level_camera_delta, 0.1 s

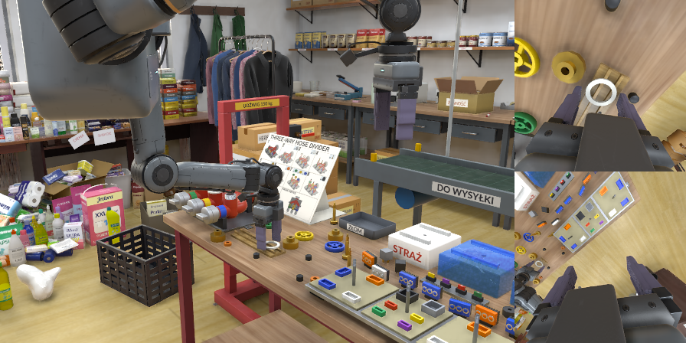R 252 154 888, 0 100 0, 13 0 -99, 94. L 26 578 1356, 1 100 -1, -60 0 -80, 67. Base. Camera 606, 0 25 97, 100 2 0

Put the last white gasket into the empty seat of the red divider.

R500500500 L500501500500500500460 B500500500
